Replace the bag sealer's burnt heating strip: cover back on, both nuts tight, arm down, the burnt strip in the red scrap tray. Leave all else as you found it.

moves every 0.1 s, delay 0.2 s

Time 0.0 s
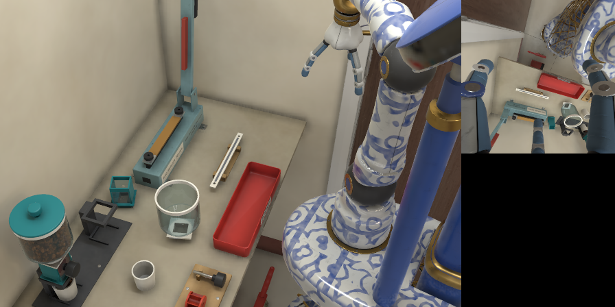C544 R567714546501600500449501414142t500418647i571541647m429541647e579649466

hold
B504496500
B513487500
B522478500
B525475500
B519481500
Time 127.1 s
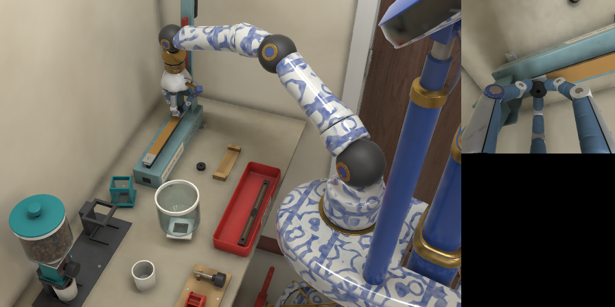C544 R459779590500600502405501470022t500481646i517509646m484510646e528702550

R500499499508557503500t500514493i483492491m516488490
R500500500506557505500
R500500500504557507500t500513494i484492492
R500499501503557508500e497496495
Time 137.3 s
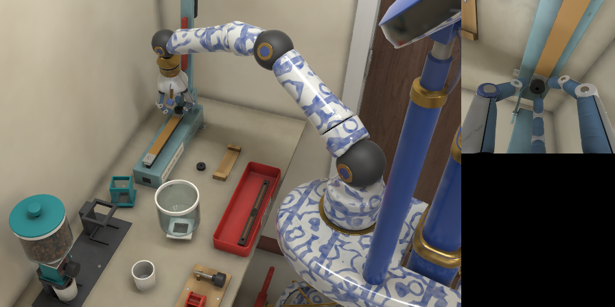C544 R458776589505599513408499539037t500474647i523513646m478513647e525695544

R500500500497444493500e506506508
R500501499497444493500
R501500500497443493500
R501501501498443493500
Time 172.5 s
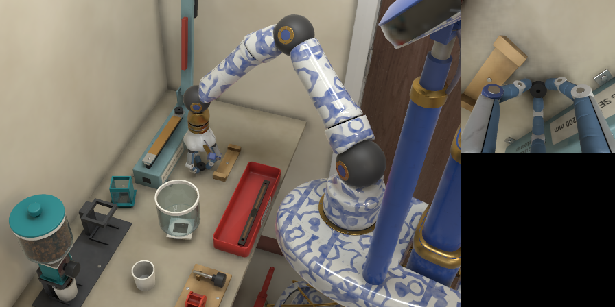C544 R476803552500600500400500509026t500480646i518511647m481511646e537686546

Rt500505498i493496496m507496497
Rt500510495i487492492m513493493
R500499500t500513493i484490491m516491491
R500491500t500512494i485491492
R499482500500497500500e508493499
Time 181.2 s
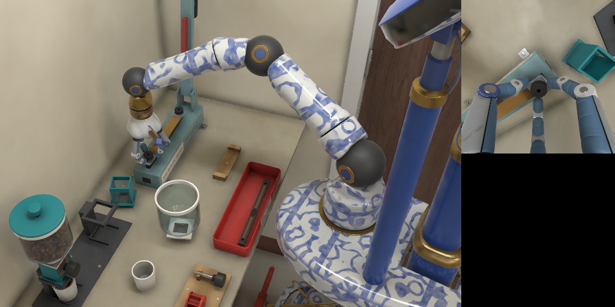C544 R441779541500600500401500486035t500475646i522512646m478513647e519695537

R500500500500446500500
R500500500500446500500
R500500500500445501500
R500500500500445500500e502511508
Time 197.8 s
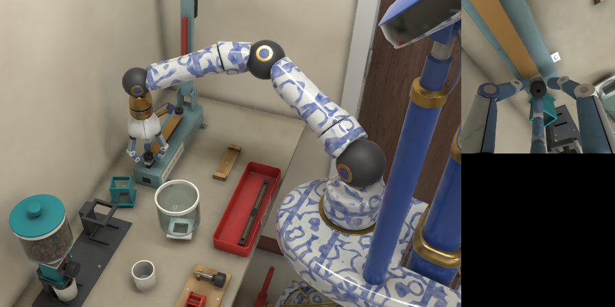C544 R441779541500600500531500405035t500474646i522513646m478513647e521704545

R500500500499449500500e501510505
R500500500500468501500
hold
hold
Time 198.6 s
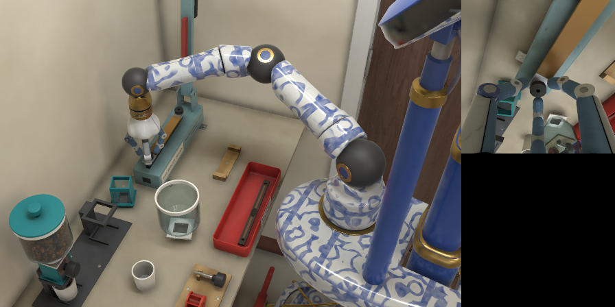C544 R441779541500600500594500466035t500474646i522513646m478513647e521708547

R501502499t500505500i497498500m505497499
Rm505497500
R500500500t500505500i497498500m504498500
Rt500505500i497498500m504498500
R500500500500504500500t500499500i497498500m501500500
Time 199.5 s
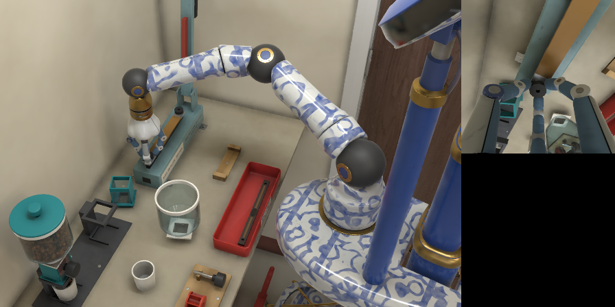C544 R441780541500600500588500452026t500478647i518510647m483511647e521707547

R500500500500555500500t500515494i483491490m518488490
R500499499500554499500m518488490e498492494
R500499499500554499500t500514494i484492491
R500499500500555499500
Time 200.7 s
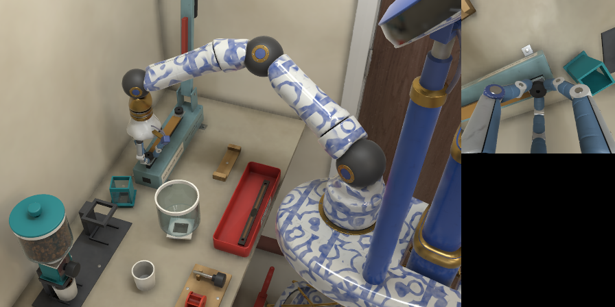C544 R441780541500600500402500481022t500481646i517508646m485511646e519696538

R500499500500555500500
R500499500500554500500
R500499500500554500500e497494492
R500499500500555500500
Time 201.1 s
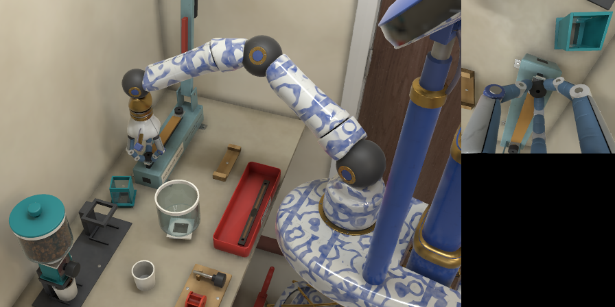C544 R441780541500600500420500560022t500481646i517509646m485511646e518693534

R500499500500555500500
R500499499500554500500t500515493i484493492m517489490
R500499500500554500500e497495490
R500499500500555500500
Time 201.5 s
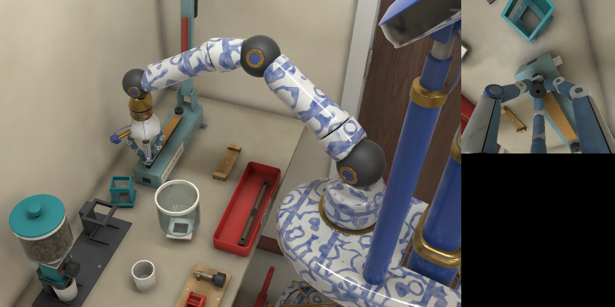C544 R441780541500600500490500599022t500481646i517509646m485511646e516690530

R500499500500555499500
R501499500500554499500
R501499500501554500500e497495490
R501499500501551500500
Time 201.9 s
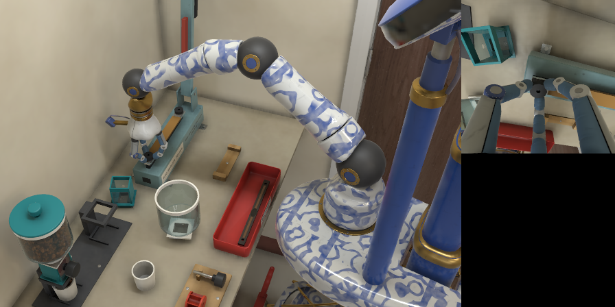C544 R441780541500600500566500575022t500482646i517509646m485512646e514688525

R501499500500532500500
R501499500500511500500
Rt500512494i485495493m515490492
Rt500514494i484494492m516489491
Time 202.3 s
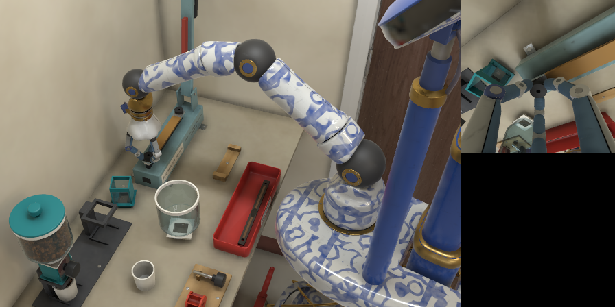C544 R441780541500600500599500517022t500482646i517509646m485511646e513686521

Rt500511495i487495494m513491493
Rt500504498i495498498m505497498
Rt500499500i501500500m500501500
Rt500499500m499501500
R500499500500496500500t500499500i502501500m498501500
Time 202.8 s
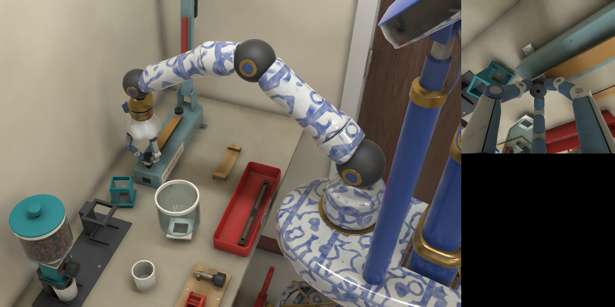C544 R441780541500600500599500515023t500480647i517509646m484511647e513686521

R500499500500477500500t500498500m498501500
R500500500500457500500t500496500i504503500m496502500
R500500500500448500500i503503500m496501500
R500500500500446500500t500497500e505505514
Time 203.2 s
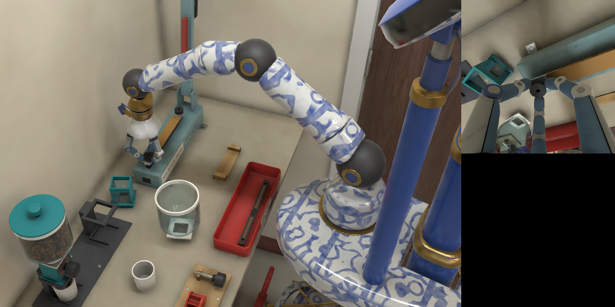C544 R441780541500600500592500538028t500478647i519510646m482513647e513686521

R500499500500446500500
R500500500499446500500m499499500
R500500500499446500500
R500500500500446501500
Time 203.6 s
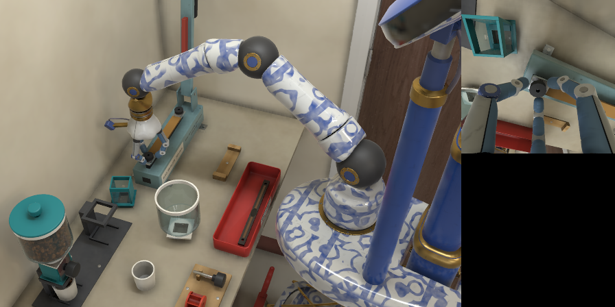C544 R441780541500600500536499593035t500475647i522513646m479514647e515688526

R501500500500446501500m499500500e505506513
R500500499499445500500
R500499501500446500500
R500500500500446500500
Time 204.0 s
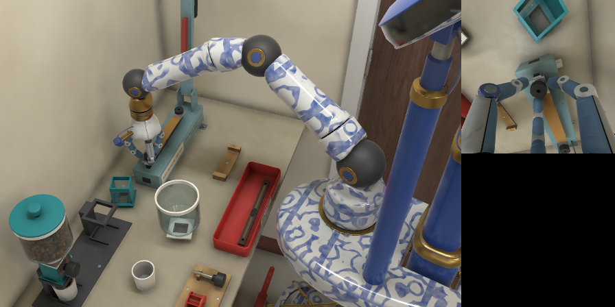C544 R441780541500600500456500590035t500474647i522513646m478513647e517690531

R500500499500446500500e503509511
R500500500499446500500
R501500500499446500500
R500500500500446501500
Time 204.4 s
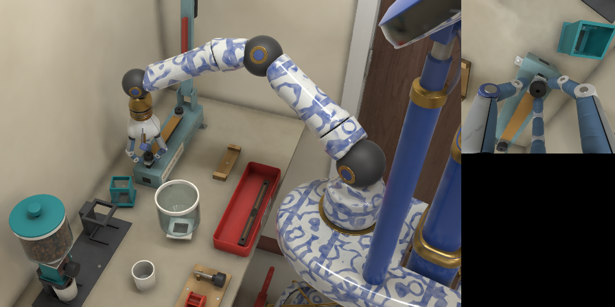C544 R441780541500600500404500529035t500474647i522513646m478513647e518694536

R500500500500446501500
R500499500500445500500e502510509
R500500499500445500500
R500500500500446500500
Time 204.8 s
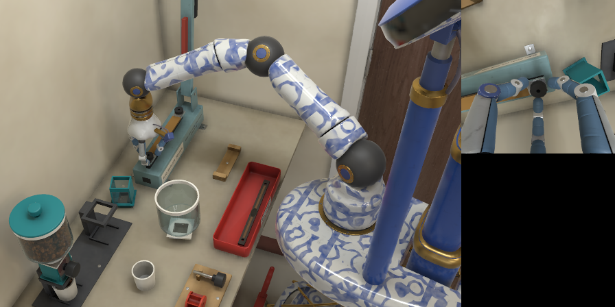C544 R441780541500600500414500449035t500474647i522513646m478513647e520697539

R500500500500446500500
R500500500500450500500e502510507
R500500500500469501500
R500500500500489500500
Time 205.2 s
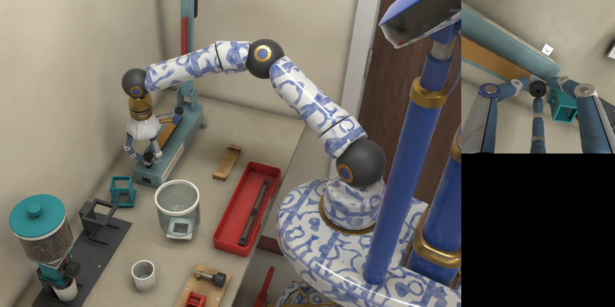C544 R441780541500600500478500403035t500474647i522513646m478513647e520701542

R500499499500498500500
hold
Rt500503500i498499500m503498500
R500500500500500500500t500506500i496498500m505497500
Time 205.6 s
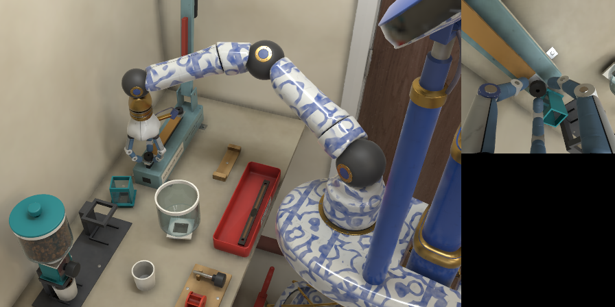C544 R441780541500600500496500400035t500474647i522513646m478513647e520703544

hold
Rt500506500i496498500m505497500
Rt500501500i496497500m505497500
Ri496497500m501500499
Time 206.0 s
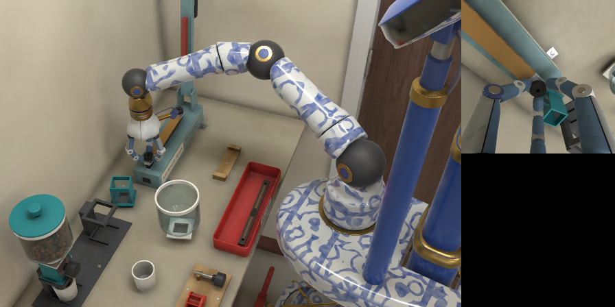C544 R441780541500600500496500400027t500479647i519511647m482511647e521703544

Rt500507497i494496497m508496496
Rt500518491i482490489m520489488
R500500500500504500500t500527485i472484479m530483479
R500499500500524500500t500521489i477487485m524486484
R500499500500544500500t500521489i476486484m525485483
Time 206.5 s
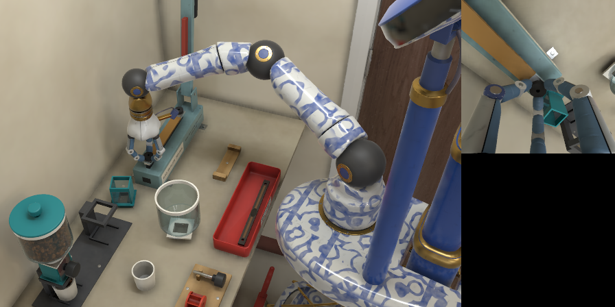C544 R441780541500600500496500400022t500481646i516510646m484509646e521703544

R501499499500554499500t500522488i474486483m525483482e498492494
R501498499500556499500t500525486i471485480m528481479
R500499500500556500500t500527484i469484477m531480476
R500499499500556500500
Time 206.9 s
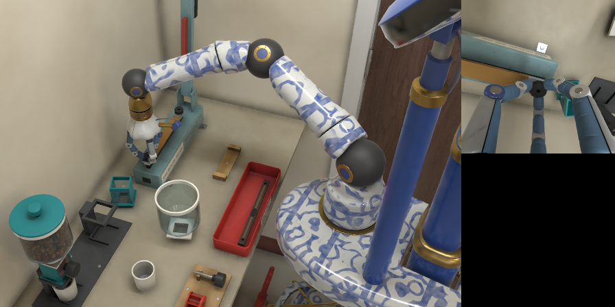C544 R441780541500600500436500423021t500482646i517509646m485510646e520700542

R500498499500556500500m530480476e498492492
R500498499500556499500
R500498499500555500500
R500498499500555500500e498492492
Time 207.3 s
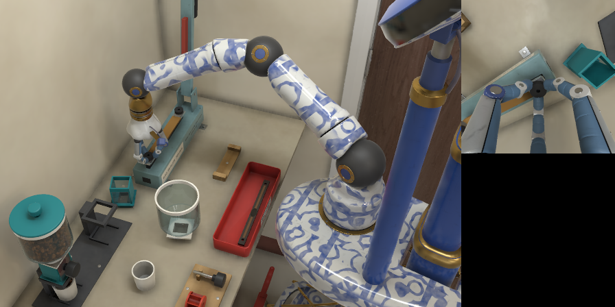C544 R441780541500600500400500497021t500482646i516509646m485510646e519696538

R500498499500556500500
R500498500500556500500
R500498500500556500500
R500498500500556500500e497494491
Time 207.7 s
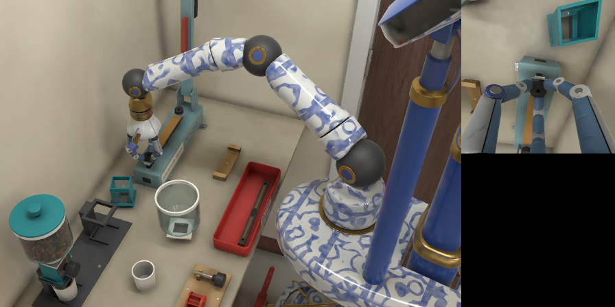C544 R441780541500600500431500573021t500482646i516509646m485509646e518693534

R500498500500556500500
R500498500500556499500
R500498500500556499500
R500498500501555500500
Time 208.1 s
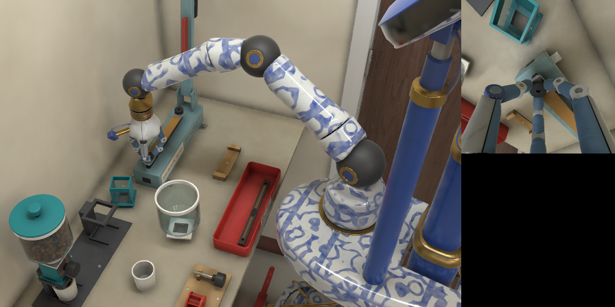C544 R441780541500600500509500600021t500482646i516509646m485509646e516690530

R500498500501555500500i468484477m529479476e497495490
R500498500500554500500
R500498501500545500500t500524486i469487479m526478479
R500498501501532500500t500526485i468487478m526477478
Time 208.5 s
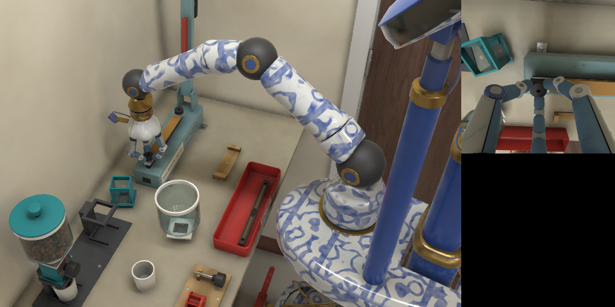C544 R441780541500600500580500561020t500482646i517508646m486511646e514688524

R500498501501517500500i466487477m527476477
R500498501500506500500t500527485
Ri466488477m526475477
hold
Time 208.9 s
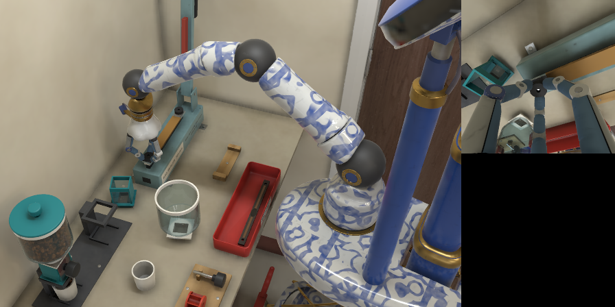C544 R441780541500600500597500525020t500482646i518507646m486511646e513686521

Rt500521489i472491483m523483484
Rt500507497i490497496m508493496
Rt500499500i501500500m499500500
Rt500498500i501500500m499500500
Rt500498500i501501500m498500500
Rt500498499i501501499m499500499
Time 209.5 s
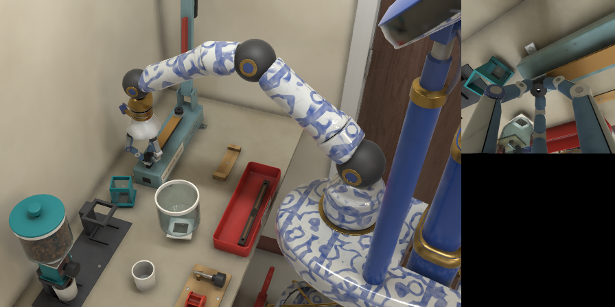C544 R441780541500600500597500524023t500481647i519507646m486513646e513686521

Rt500495500i504503500m495501499
Rt500493500i505505500m492502499
Ri504505501m492501500
Rt500497500m495500501
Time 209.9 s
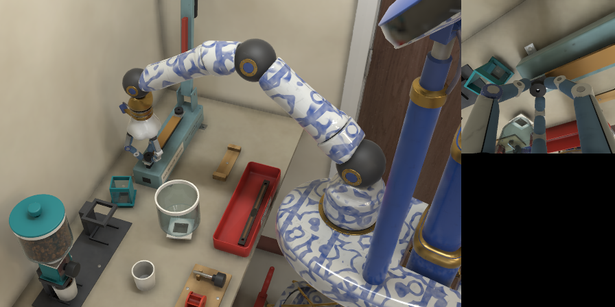C544 R441780541500600500597500524028t500478646i520508646m483514646e513686521

hold
Ri500501500
hold
hold
R499492498t500494500i505503500m496503500
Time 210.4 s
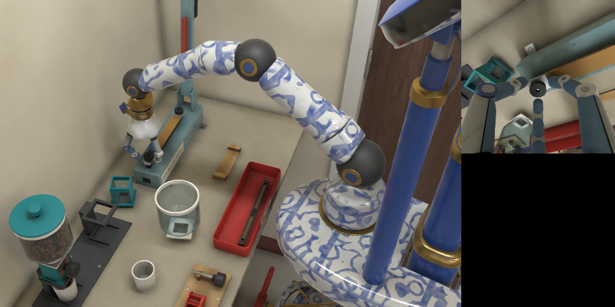C544 R441780541500600500597500525040t500472646i524513646m475514647e513686521

R501483496t500489500i510506500m491505500
R510476493501496501500t500484500i514509500m486508500
R520470492501491502500t500483500i515509500m485509500
R530464492502485504500e538461494
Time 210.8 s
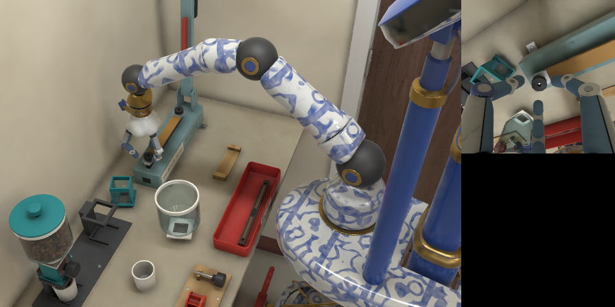C544 R442775540500600500597500525053t500465647i530517647m471517647e514685520

R535460493504480505500i507504500e546459491
R530457497505475505500
R521456500506472505500
R513456503507471506500
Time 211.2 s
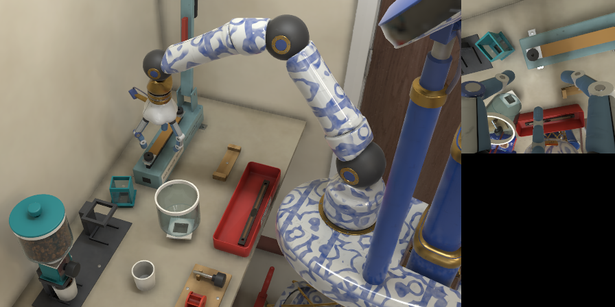C544 R454759537492600504587505549082t500451647i542524647m458525647e530669517

R510457504508471505500
R510458505509471504500
R509458505510471505500
R509458505511472504500
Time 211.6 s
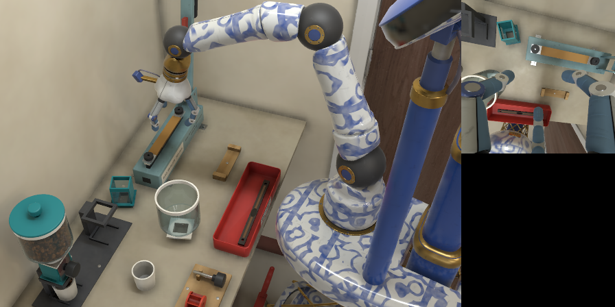C544 R460741538481598510558503582083t500450647i543525647m458525647e545658511

R510458507512472504500
R510459513512472503500
R511462522513473503500
R510468534513476502500
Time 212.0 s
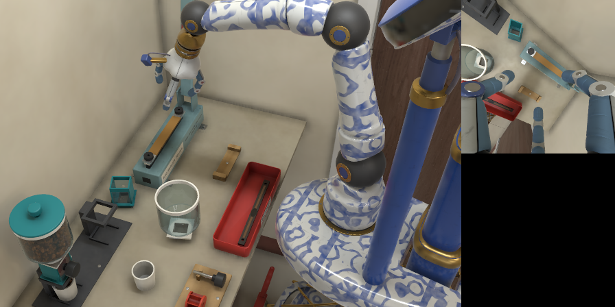C544 R464722541469594516518490598083t500450647i543525647m458525647e557653503

R510474543512480502500
R509483549509484501500
R509488551508487501500
R508491551508489501500
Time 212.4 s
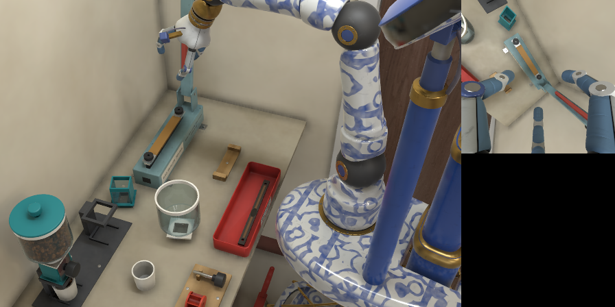C544 R468709557460589520486472595083t500450647i543525647m458525647e562651501

R509491550508490501500e500507528
R509491551507490501500
R509491552507490501500
R508491551508490501500
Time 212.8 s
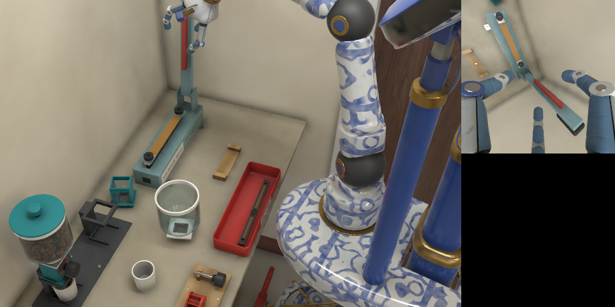C544 R471704579455587522470462588083t500450647i543525647m458525647e561654512

R508492549508490501500
R507492547508491501500
R506493543508492500500
R505494532506494500500
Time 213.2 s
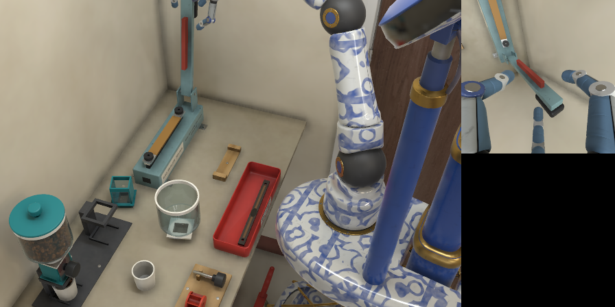C544 R474701601451584524458453578083t500450647i543525647m458525647e560660526

R503496521504496501500
R502498510
hold
R500499500
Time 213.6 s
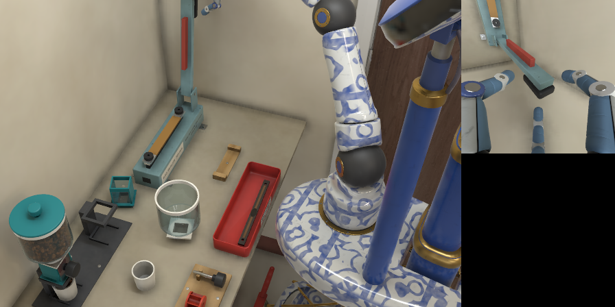C544 R476698614448582525452448570083t500450647i543525647m458525647e557668536

hold
hold
R495507502
R491514505
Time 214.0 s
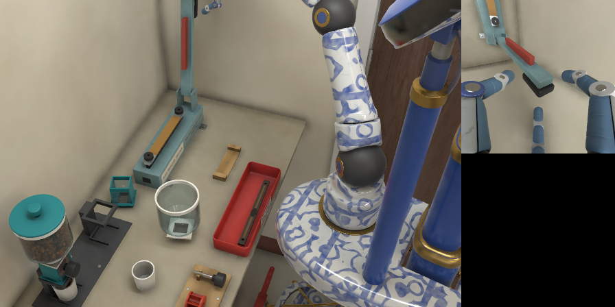C544 R476698614448582526452447570083t500450647i543525647m458525647e557668537

R488518505
R487518503
R488516501
R489513500
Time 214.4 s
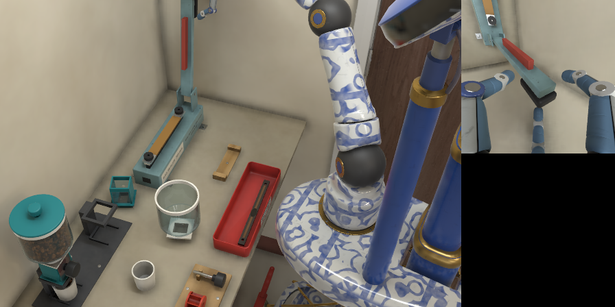C544 R472704616448582525452448570083t500450647i543525647m458525647e555670539

R491507494
R492501487500500499500
R492495479499499497500
R489492473498499496500
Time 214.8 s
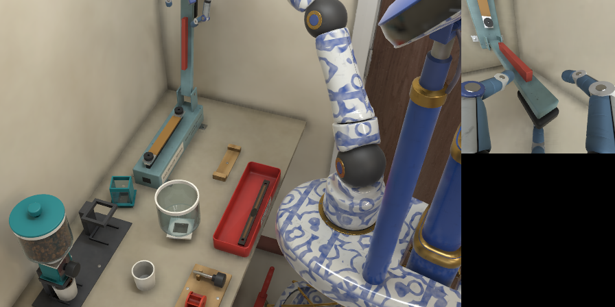C544 R468709615448582526452448570083t500450647i543525647m458525647e553671539

R486492464497500494500
R484493457497500493500m503498499
R482496454496499492500
R482499454496499492500m504497499
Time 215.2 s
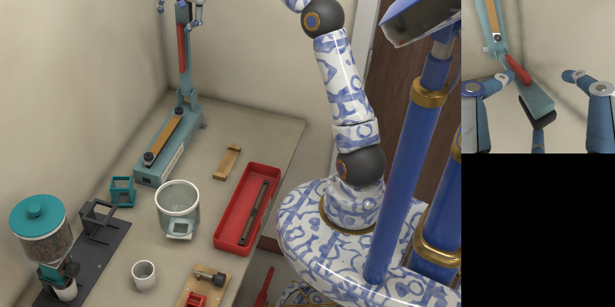C544 R463706601454586523448453571085t500450647i543525647m455526647e550668534

R483503454496499492500
R483506454496499493500m504498500e488499489
R483510455496500493500e488501491
R484515457496500492500e485502491
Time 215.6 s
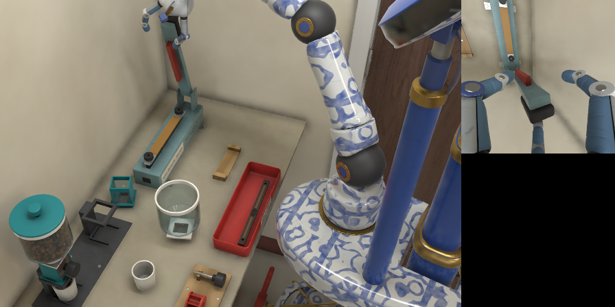C544 R456707581464592518442463573084t500450647i543525647m456525646e545665526

R484518458496499492500m503498500e483503492
R484521459496499492500
R485525461496500492500m502498500
R485528463496500493500
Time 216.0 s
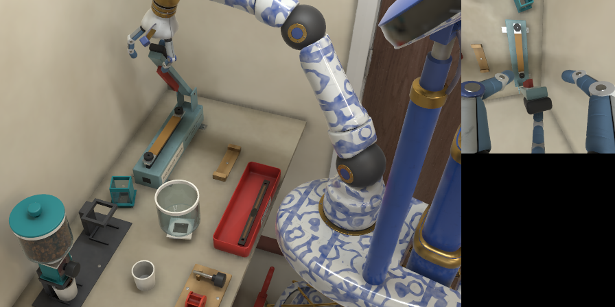C544 R449714562475596513438474574083t500450647i543525647m458525646e539666522

R486531466496500493500
R488534468496500493500m500499500
R489536471496500493500
R489538473495499492500m499500500
